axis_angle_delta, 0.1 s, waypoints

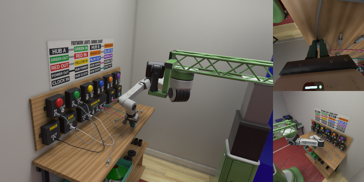R 644 -74 36, 1 -42 -91, 100 3 0, 13. Base. Camera 210 1095 753, 32 -89 -33, -92 -37 9

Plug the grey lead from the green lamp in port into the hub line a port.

position: 2.3 1.1 4.9; rotation: 0.00 0.00 1.00 13.3; gripper: 0.0
base: 0.0 0.0 0.0
